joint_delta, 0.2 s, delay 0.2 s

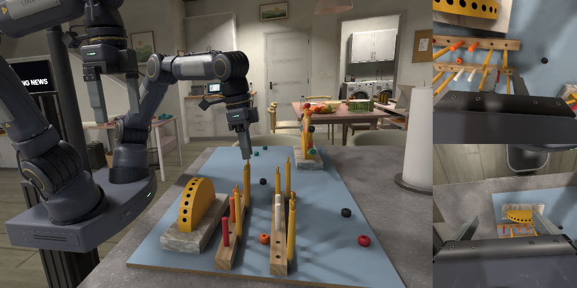R joints 14 -5 21 88 -18 99 4, 340 -288 306, 0 0 -100, 0 100 0, 110. L joints -40 57 -9 46 -13 81 34, 566 -92 161, 14 -1 -99, 3 100 0, 30. Torso joints 525. Base. Camera 648 -762 361, -23 94 -25, 97 22 -7

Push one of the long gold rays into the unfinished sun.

L501507498518497478504500
